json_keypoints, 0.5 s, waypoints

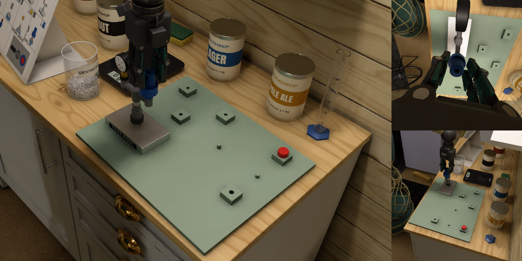R 736 -321 215, -1 0 -100, 95 -33 -1, 39. Camera 123 -903 827, 60 43 -68, 63 -77 6
{"arm": {"points": [737.1, -321.4, 335.4, 708.1, -311.9, 215.6, 763.9, -331.0, 215.1]}}

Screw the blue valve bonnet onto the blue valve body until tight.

{"arm": {"points": [737.1, -321.4, 335.4, 717.4, -317.2, 215.5, 754.5, -325.8, 215.2]}}
